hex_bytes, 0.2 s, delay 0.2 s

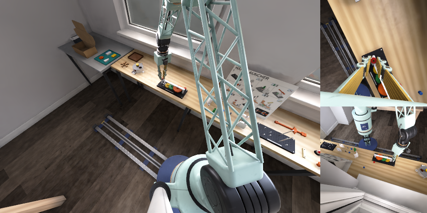R 20 706 791, 0 100 0, 91 0 42, 23. Base. Camera 804, 0 84 54, 100 0 0

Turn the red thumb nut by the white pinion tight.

800800800800800800C93800800800
